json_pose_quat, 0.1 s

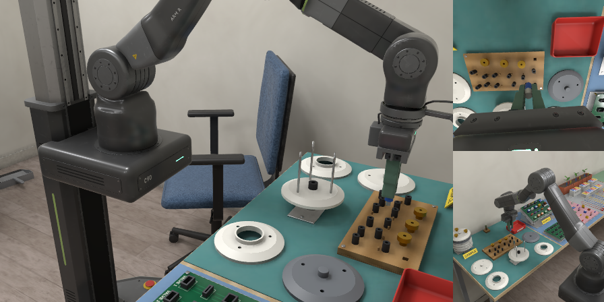R 684 -38 131, 0 0 -100, 0 -100 0, 13. Base. Camera 745 -754 480, -44 81 -39, 88 47 0
{"arm": {"position": [0.684, -0.038, 0.131], "rotation": [0.000, -1.000, 0.001, -0.002], "gripper": 0.013}, "base": [0.000, 0.000, 0.000]}

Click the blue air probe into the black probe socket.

{"arm": {"position": [0.645, -0.016, 0.160], "rotation": [0.001, -1.000, 0.001, 0.000], "gripper": 0.000}}
